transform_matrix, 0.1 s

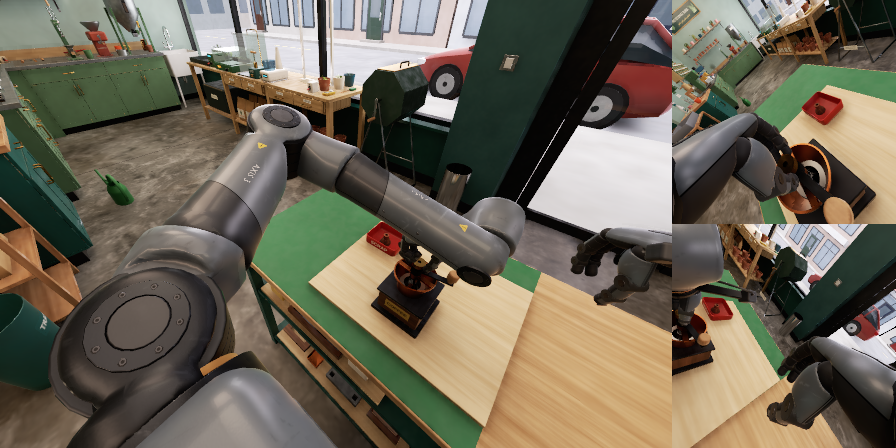R 568 -99 1137, 0 -1 -100, 90 44 -1, 42, tips 17 18 124, 26 75 125, 6 76 125, -13 40 67. L 528 158 1022, 1 0 -100, -22 -97 0, 25, tips 17 -25 124, 25 -67 124, 6 -65 125, -13 -40 66. Camera 114 55 1469, 57 50 -66, 66 -75 0
right matrix: -0.439 0.899 -0.002 0.568 0.899 0.439 -0.009 -0.099 -0.007 -0.005 -1.000 1.137; gripper: 0.042; thumb: 0.017 0.018 0.124; index: 0.026 0.075 0.125; middle: 0.006 0.076 0.125; ring: -0.013 0.040 0.067
left matrix: 0.975 -0.224 0.009 0.528 -0.223 -0.975 -0.004 0.158 0.010 0.002 -1.000 1.022; gripper: 0.025; thumb: 0.017 -0.025 0.124; index: 0.025 -0.067 0.124; middle: 0.006 -0.065 0.125; ring: -0.013 -0.040 0.066

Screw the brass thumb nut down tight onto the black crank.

right matrix: -0.438 0.899 -0.002 0.568 0.899 0.438 -0.009 -0.099 -0.007 -0.006 -1.000 1.137
left matrix: 0.947 -0.321 0.008 0.528 -0.321 -0.947 -0.005 0.158 0.009 0.002 -1.000 1.022; gripper: 0.006; thumb: 0.020 -0.055 0.113; index: 0.024 -0.055 0.121; middle: 0.006 -0.053 0.119; ring: -0.013 -0.040 0.063
